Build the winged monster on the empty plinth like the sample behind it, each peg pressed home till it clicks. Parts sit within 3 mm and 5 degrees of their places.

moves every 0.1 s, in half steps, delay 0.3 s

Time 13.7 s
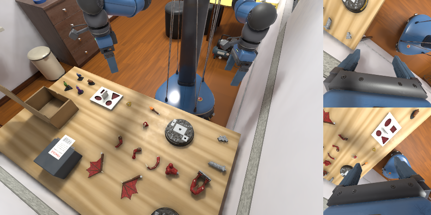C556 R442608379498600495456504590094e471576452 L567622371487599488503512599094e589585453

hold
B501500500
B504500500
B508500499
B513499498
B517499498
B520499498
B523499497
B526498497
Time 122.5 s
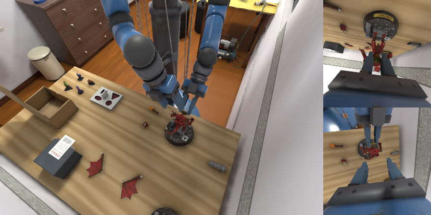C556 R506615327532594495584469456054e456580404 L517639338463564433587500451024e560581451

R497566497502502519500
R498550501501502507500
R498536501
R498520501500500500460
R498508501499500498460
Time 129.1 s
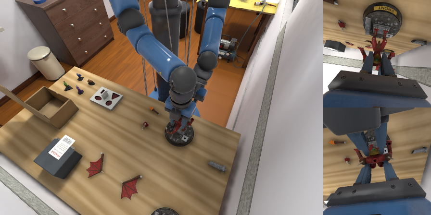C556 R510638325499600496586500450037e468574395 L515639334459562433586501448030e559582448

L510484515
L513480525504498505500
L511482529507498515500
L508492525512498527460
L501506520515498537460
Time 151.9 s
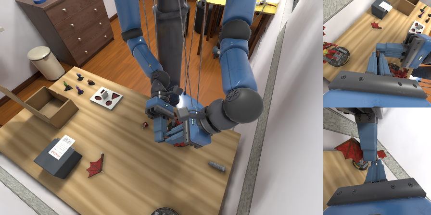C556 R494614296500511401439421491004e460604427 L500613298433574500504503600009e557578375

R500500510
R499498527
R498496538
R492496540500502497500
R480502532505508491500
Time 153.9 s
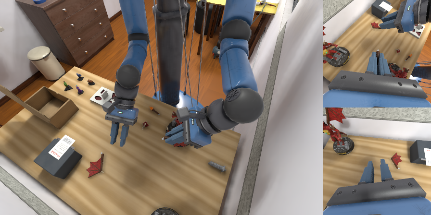C556 R454630300478571433403492524022e468606418 L500613298433574500504503600009e557578375

R473510496512516480500
R483506498510510487500
R489502499505506493500
hold
hold
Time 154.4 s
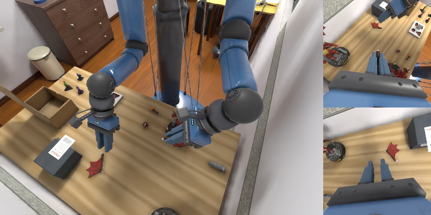C556 R443634299488586450411513544022e467606403 L500613298433574500504503600009e557578375

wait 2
L500498500
R500492500e500490500 L500490500e500490500
R500476500e500476500 L500476500e500474500
R501460502e500462500 L500460500e500462500
R501450502e500458497 L501450502e499458498
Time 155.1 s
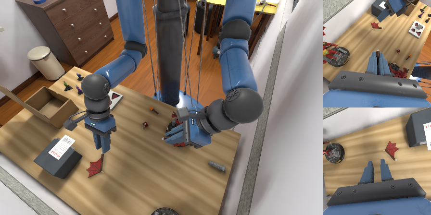C556 R442635298489587452413515547022e466606401 L500613298433574500504503600009e557578375

R500448503e499458496 L501448502e499458498
R498454501e500460497 L500454500e499458498
R500462500e500460500 L500462500e500460500
R502462499e500460500 L498462501e498460501
R500460500e499460498 L498460501e500460500
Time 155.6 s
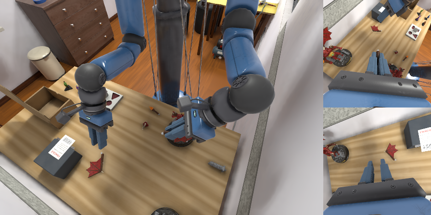C556 R442624299489587452413514547022e466596401 L500602298433575500504503600009e557568375

R500464500e500460500 L500464500e500460500
R500478500e500464503 L501478502e500466500
L501492502
hold
R500498500
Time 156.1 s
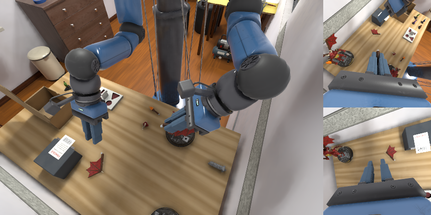C556 R442613298489587452413515547022e466583401 L500591298433574500504503600009e557555375

hold
hold
L504508507498504491500
L508520516497510484500
L513532525498518476500
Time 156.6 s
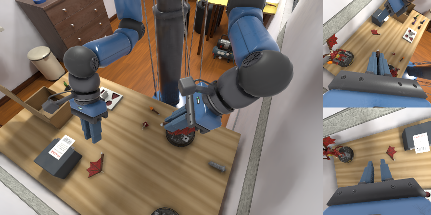C556 R442612298489587452413514547022e466583401 L500591298433574500504503600009e557555375

L520542533496522467500
L523548538494526461500
L524554542492530460500
L526556544493530457500
L527556542491530455500
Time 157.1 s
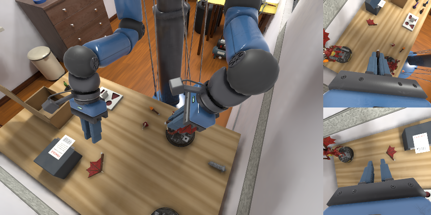C556 R442612298489587452413514547022e466583401 L504599304451587506519504598009e553556377

L529554541491532455500
L528554540494530455500
L527550535494528458500
L524546529493526464500
L518538522494520471500
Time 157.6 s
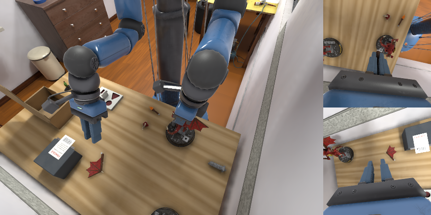C556 R442612298489587452413514547022e466583401 L510613314488599508545498590009e548560383

L511534517496514477500
L505528509497508487500
L503522503
L501514502
hold
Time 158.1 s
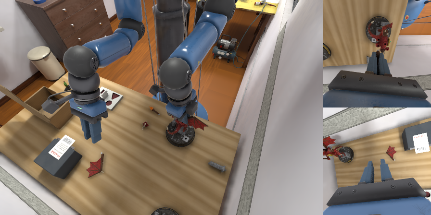C556 R442612298489587452413514547022e466583401 L516625321521598502560485579009e543563390

hold
hold
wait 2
L500504500
L500508500502500499500
L500508500
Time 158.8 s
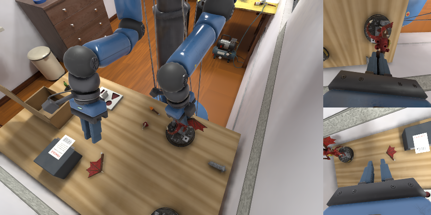C556 R442612298489587452413514547022e466583401 L516628322523597501561485578009e543563390

L500506500
L500508500
L501510502
hold
hold
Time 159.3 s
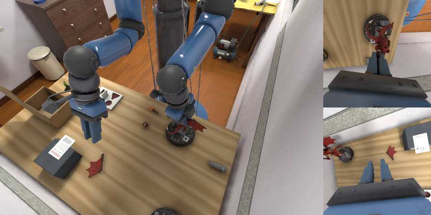C556 R442612298489587452413514547022e466583401 L516630322523597502561484578009e542563389

L500500500
hold
L500500500
L500504500
L500508500
L500510500499500498500
L501514502
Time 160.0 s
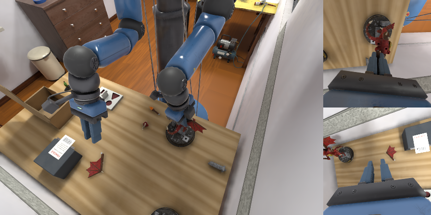C556 R442612298489587452413514547022e466583401 L516632322523597502561484578009e542563389

L501516502
L503520500
hold
hold
L501520502499500498500
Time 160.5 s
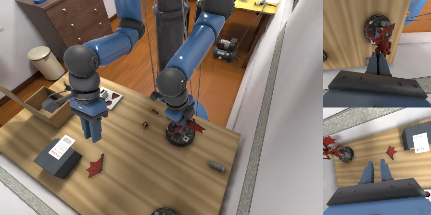C556 R442612299489587452413515547022e466583401 L516632322524597501561484578009e542562389

hold
hold
L501510502500500500500
L500502500500500500510
L500500500501500502509
hold
